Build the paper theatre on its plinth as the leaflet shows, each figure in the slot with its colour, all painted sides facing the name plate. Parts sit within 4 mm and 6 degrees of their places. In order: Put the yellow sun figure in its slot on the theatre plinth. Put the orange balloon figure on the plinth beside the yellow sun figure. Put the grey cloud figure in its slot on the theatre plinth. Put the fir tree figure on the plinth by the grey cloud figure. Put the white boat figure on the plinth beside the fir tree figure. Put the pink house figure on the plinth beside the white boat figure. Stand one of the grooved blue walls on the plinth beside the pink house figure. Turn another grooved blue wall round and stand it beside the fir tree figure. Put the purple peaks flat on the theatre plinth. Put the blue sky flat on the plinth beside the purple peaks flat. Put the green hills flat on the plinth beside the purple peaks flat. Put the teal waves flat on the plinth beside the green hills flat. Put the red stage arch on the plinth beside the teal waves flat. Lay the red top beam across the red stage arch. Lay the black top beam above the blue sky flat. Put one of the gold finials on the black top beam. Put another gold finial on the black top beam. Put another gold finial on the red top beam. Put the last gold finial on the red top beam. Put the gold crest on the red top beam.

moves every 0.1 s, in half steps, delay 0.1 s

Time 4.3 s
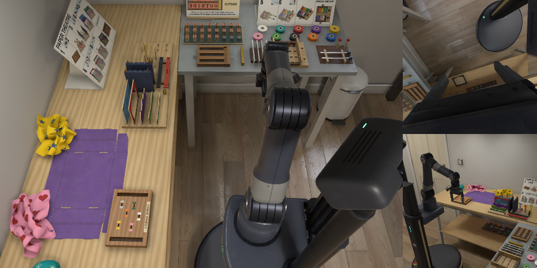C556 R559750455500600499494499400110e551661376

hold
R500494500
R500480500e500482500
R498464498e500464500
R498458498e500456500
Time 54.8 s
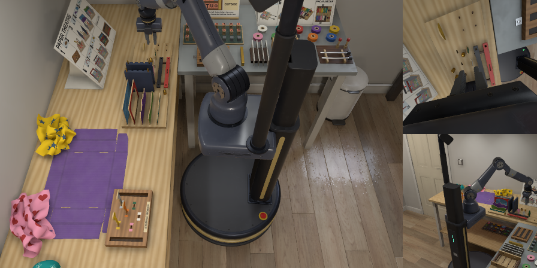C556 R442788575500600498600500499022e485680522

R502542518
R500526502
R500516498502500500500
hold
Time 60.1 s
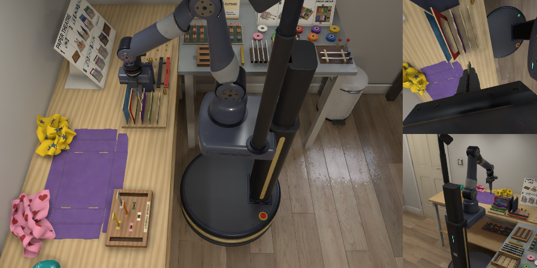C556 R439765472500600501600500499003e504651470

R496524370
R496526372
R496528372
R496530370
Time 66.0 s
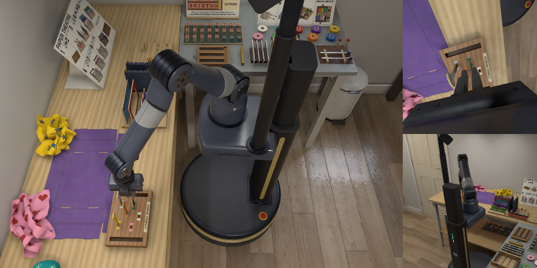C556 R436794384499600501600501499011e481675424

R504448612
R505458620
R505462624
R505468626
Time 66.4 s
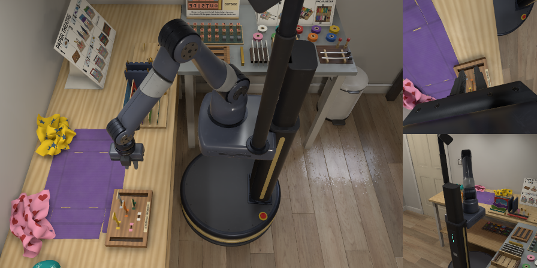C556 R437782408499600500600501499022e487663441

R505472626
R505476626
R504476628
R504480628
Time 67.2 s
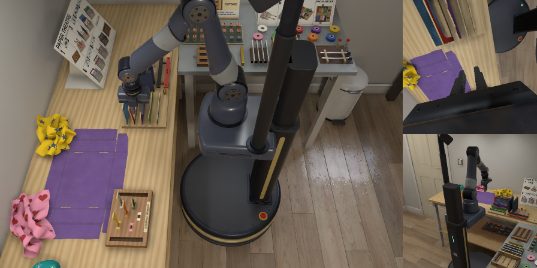C556 R439772462500600499600500499022e499653466

R504492630502498498500
R504496630
R504498630502500500500
R504500628
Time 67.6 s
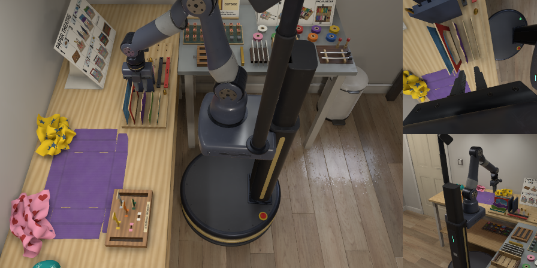C556 R440770490500600499600500500022e499653475

R504504630
R504508628
R503512626
R503518626
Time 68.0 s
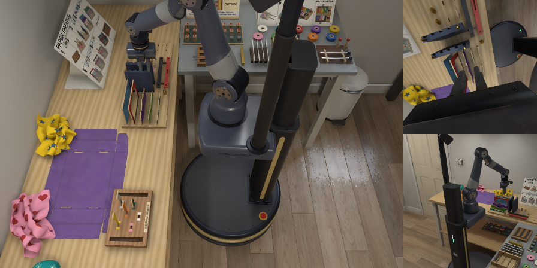C556 R441771518500600499600500499022e496656486

R504524628
R503534626
R503544622
R504560610
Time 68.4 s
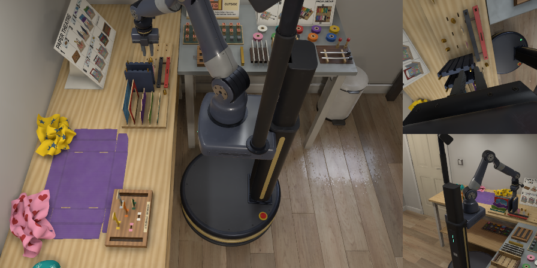C556 R442776545500600499600500499022e490664502

R502576598
R501586568
R502586536
R499566514
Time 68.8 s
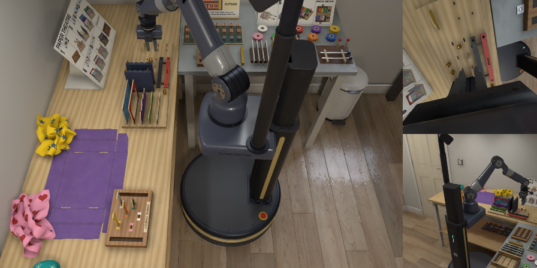C556 R443791565500600499600500499022e484677518

R500544504
R500526500
R500516498
R500506498
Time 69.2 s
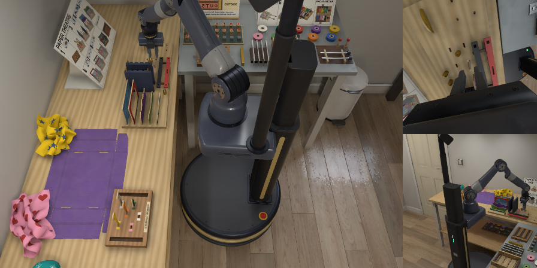C556 R443802567500600499600500499022e481683522

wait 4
R502500498
hold
hold
R502498498
hold
hold
hold
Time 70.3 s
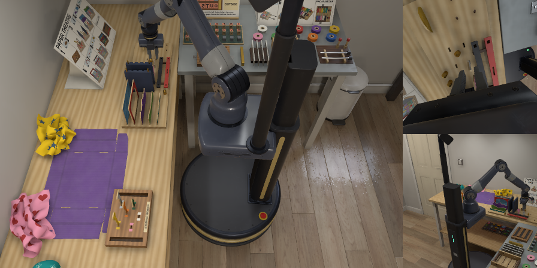C556 R443803567500600499600500499022e481683523

R500514498
R500528498500498498500
R500530498
R502528498500500500500
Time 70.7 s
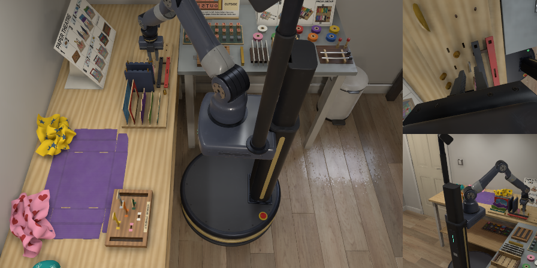C556 R443807567501600499600499500022e480686524

R502522498
R502512500
R500504500
hold
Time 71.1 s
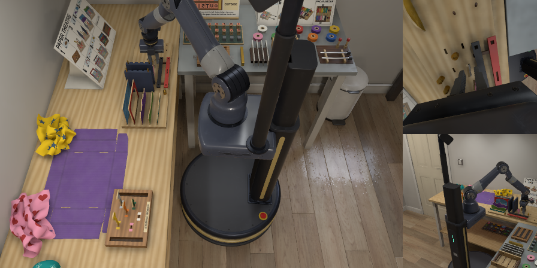C556 R443812567501600499600499500022e478689525

hold
R502498498500500500478
hold
hold
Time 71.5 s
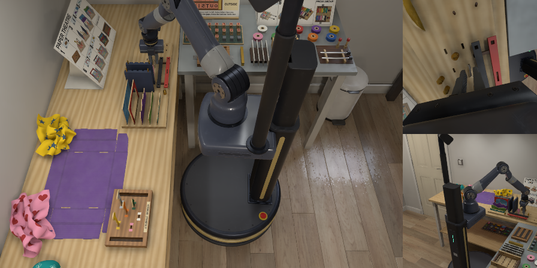C556 R443812567501600499600499500012e478689525

hold
R502498500
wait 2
R502482500
R502462500
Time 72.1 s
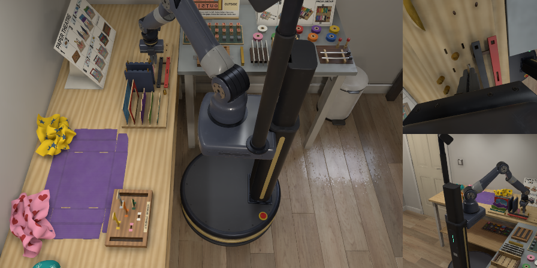C556 R443812567501600499600499500003e478689525

R502434498
R502410498
R502388498
R502378496
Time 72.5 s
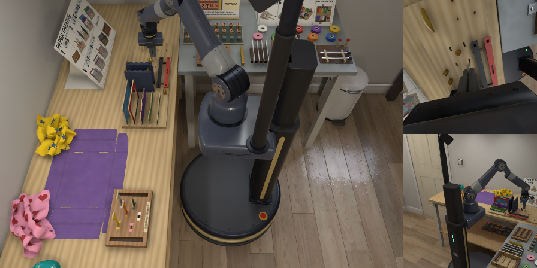C556 R443798567501600499600499500003e482681521

R502382480
R502400458
R500422424
R500446391
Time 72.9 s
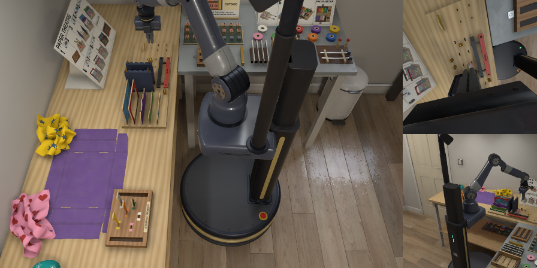C556 R443773562501600500600499500003e490668510

R501466375
R500478371
R500488369
R502496367
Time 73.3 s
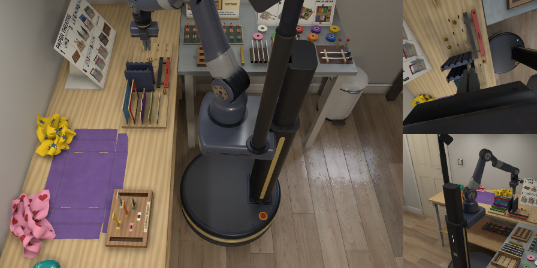C556 R443765537501600500600499500003e496658493

R500500369
R500502369
R500506369498502502500
R500510371
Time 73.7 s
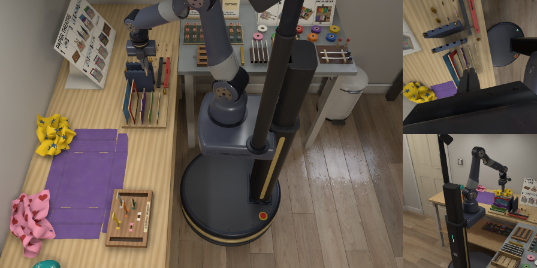C556 R443764508501600500600499500003e502653480

R500512369
R500514369
R498516367
R498518369
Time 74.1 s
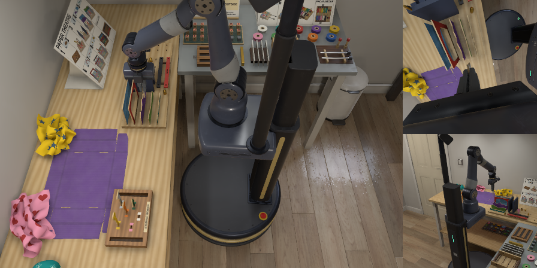C556 R443766479500600501600500499003e505651471

R500520369
R500522371
R500524371
R500524369
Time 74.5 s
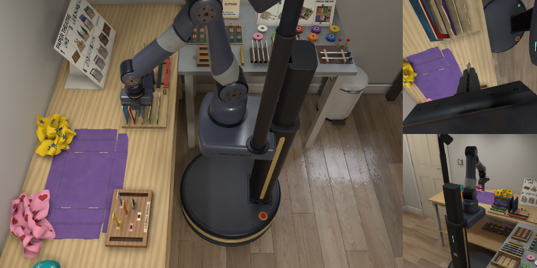C556 R443771450500600501600500499003e501652462

R500526371
R498530371
R498534369
R498536371
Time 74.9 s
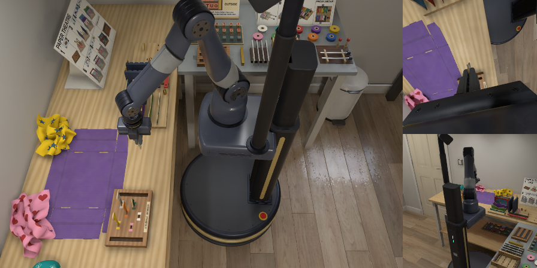C556 R443776422500600501600500499003e494657450

R501538373
R501540375
R499546377
R500554383
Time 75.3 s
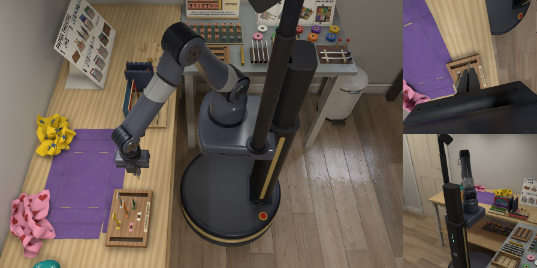C556 R442784394500600501600500499003e488665433

R501560397498502502500
R499562418
R499554450
R500542480
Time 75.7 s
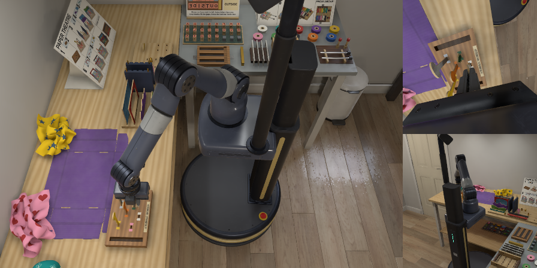C556 R442797372499600501600501498003e483679417

R500528496
R500518498
hold
hold
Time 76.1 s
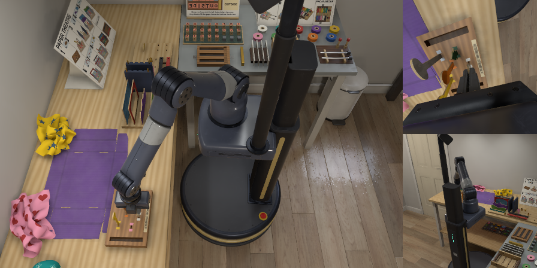C556 R442804369499600500600501498003e481683413

hold
hold
R500500504
R501500506
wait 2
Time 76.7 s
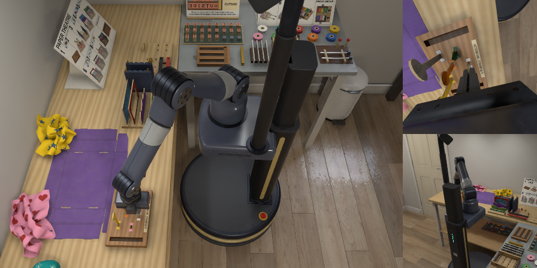C556 R442804369499600500600501498003e481684413

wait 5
R500502500
R500506500
R500508502
R500508502
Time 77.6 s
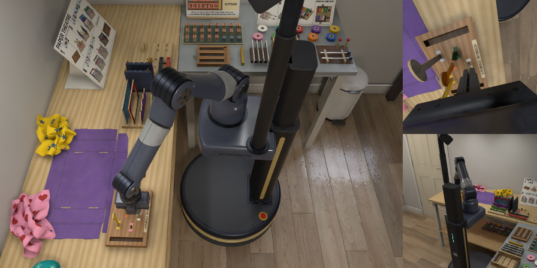C556 R442805369499600500600501498003e480684413

R500508502
R500508502
R502510502
R502510502
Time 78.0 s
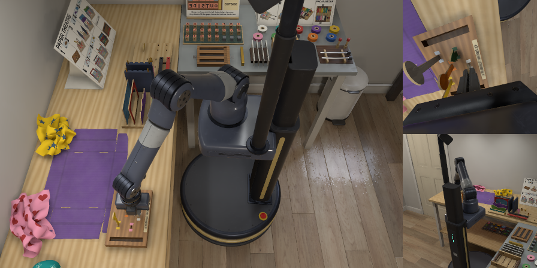C556 R442807369499600500600501498003e480685412

R500508502
R500508502
R502508502
R502508502
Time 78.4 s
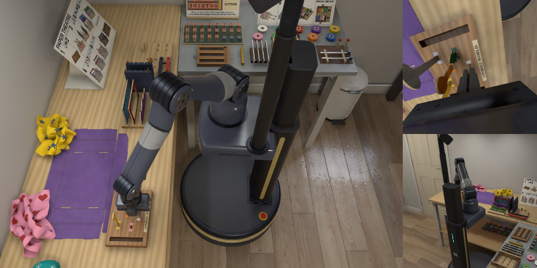C556 R442809369499600500600501498003e479687412

R500508502
R500506502
hold
hold
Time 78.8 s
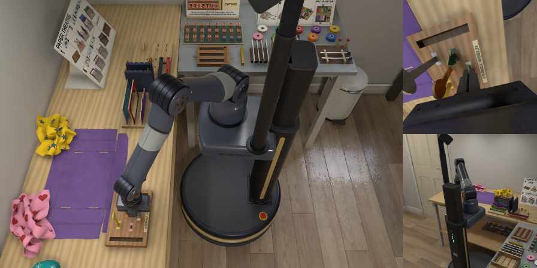C556 R442811369499600500600501498003e478688411

R502498502500500500510
R502498502500500500508
hold
hold
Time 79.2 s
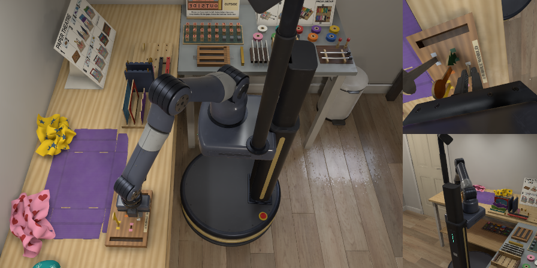C556 R442811369499600500600501498011e478688411

hold
hold
R502484502
R502466504
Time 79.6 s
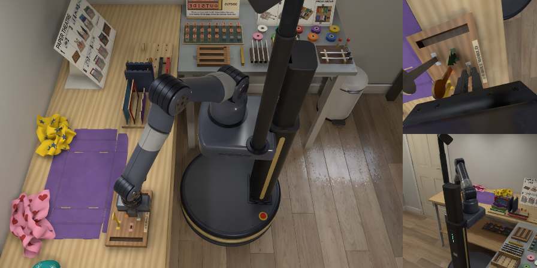C556 R442811369499600500600501498011e478688411

R503450508
R502440518
R501430546
R501428580500500500511
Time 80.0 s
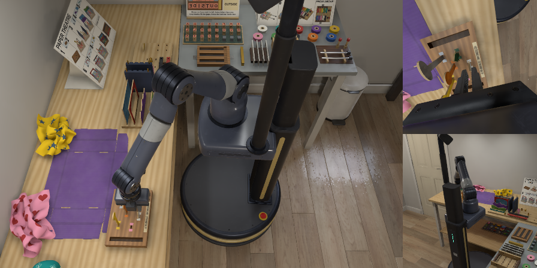C556 R442800372499600500600501498011e481681415

R501434602
R500444613
R500452617
R501456621
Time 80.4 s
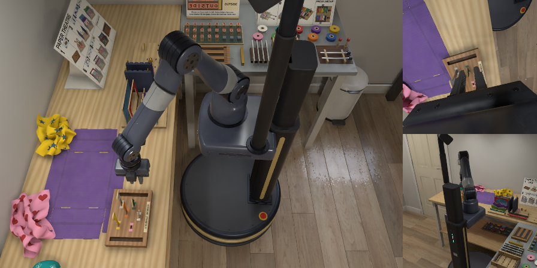C556 R442786394499600500600501498022e486667431

R501460623
R499464623
R499468623
R499470627
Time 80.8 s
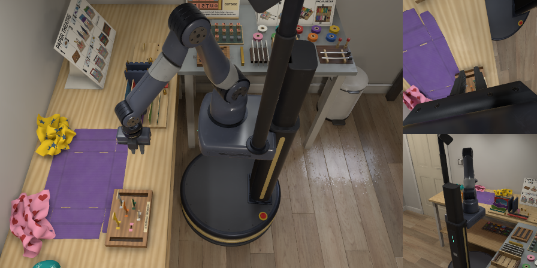C556 R442778421499600499600501498022e493658447

R499472627
R501474625502498500500
R499476627
R500480629
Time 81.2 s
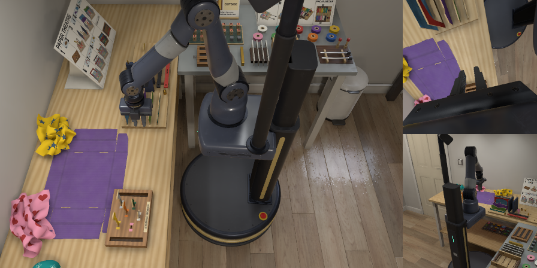C556 R442772448499600499600501499022e500653460

R500484629
R500484631
R500486629
R497490627
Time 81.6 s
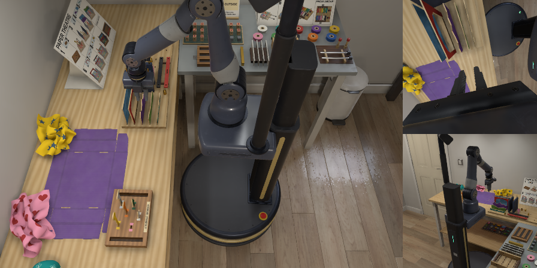C556 R443768476499600499600501499022e504651469

R498494629502500498500
R498496631
R500500631
R500506629
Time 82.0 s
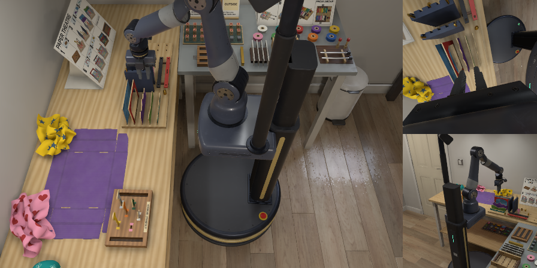C556 R442767503500600499600500499022e502653478

R500512631
R500518629
R499530625
R499544619
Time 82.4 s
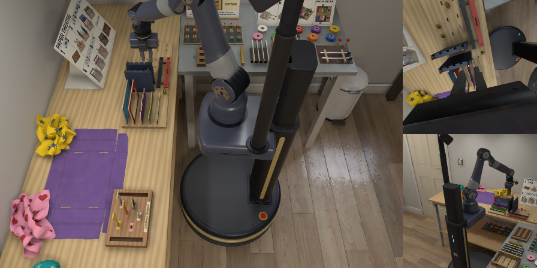C556 R443770531500600498600500499022e496657490

R499564607502498500500
R499582589
R500592554
R499592524
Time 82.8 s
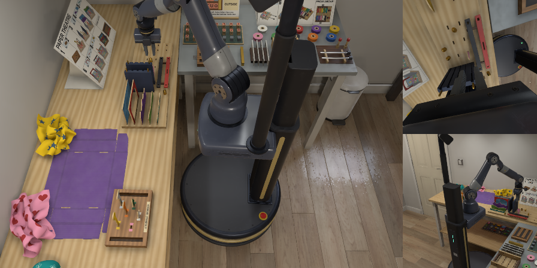C556 R443785552501600498600499500022e488667507

R499568506
R500544502
R502526500
R502516498
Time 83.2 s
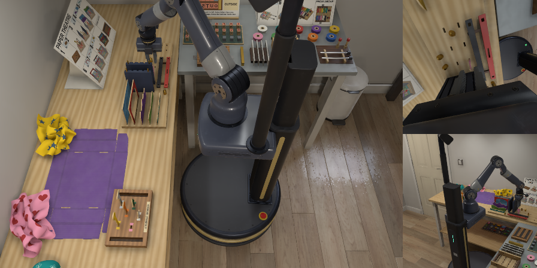C556 R443798554501600499600499500022e482676514

R500506498
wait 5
R502500498
hold
R502498498
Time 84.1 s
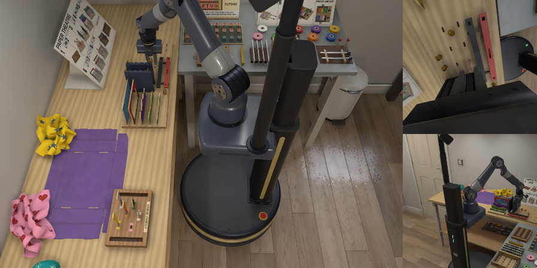C556 R443800553501600499600499500022e481677515

hold
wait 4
R500514500500502500500
R500530500
R500536500
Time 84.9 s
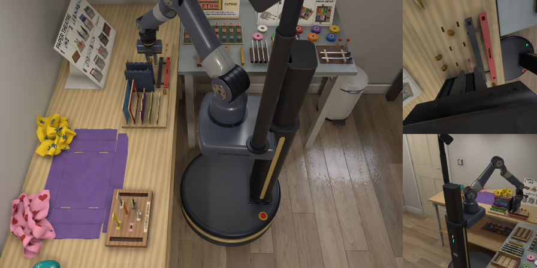C556 R443801553501600499600499499022e480677515

R500532498
R500524498
R502514500
R502506500
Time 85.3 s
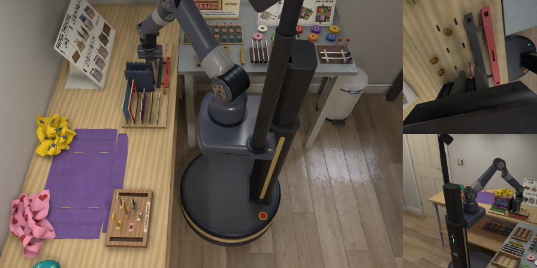C556 R442808553501600499600499499022e478682518

hold
hold
R502498500500500500478
hold
hold
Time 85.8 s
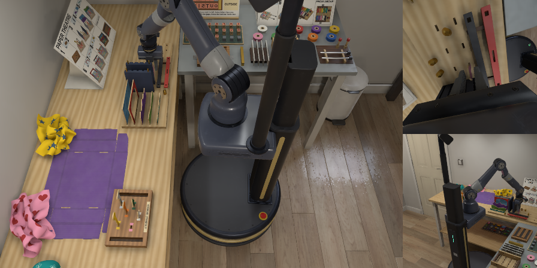C556 R442809553501600499600499499021e477682518

hold
hold
hold
hold
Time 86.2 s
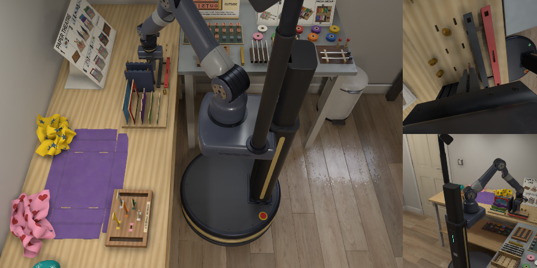C556 R442809553501600499600499499003e478682518

hold
R500484498
R500464498
R502440498
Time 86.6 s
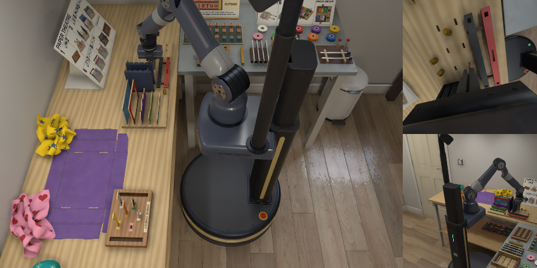C556 R442807553501600499600499499003e478681518

R502420500
R502394500
R502378498
R502378498
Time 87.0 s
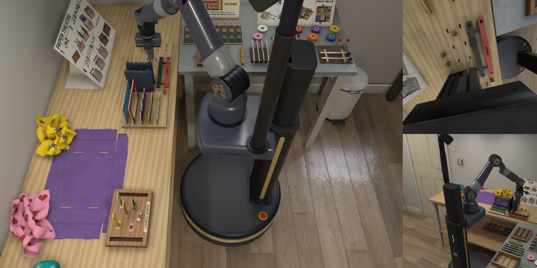C556 R442787553500600499600500499003e484672511

R502392496
R499416476
R498442448
R499460412
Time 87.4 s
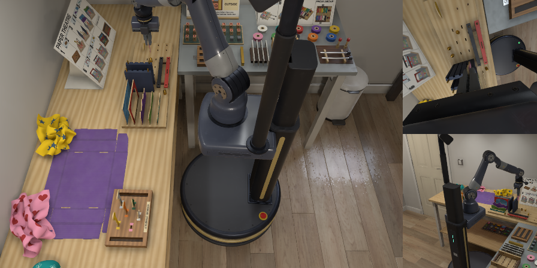C556 R442766550500600499600500499003e493662502

R498474386
R496482372
R496488370
R496494368
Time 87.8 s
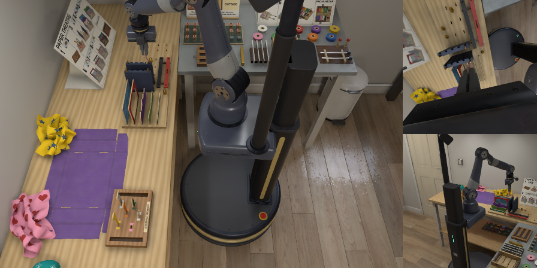C556 R441760525501600500600499499003e499655488

R496498368
R498500367
R496502370
R496504368
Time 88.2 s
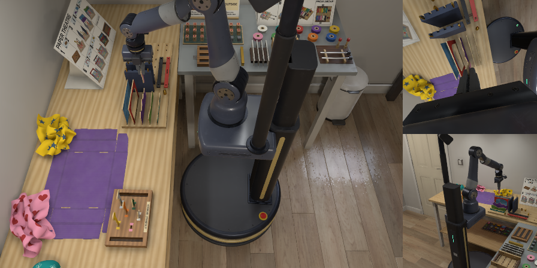C556 R441760496501600500600499499003e505652476

R496506370
R496508368
R496510368496500502500
R496512370
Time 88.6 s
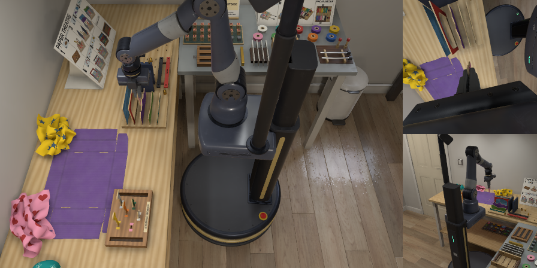C556 R440761467501600501600499499003e507651468

R496512368
R496514368
R496516370
R494520370
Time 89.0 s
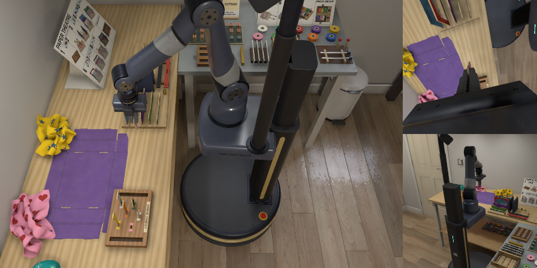C556 R439764438500600500600500499003e503652461

R494522370
R496524368498502500500
R496526370
R496530372
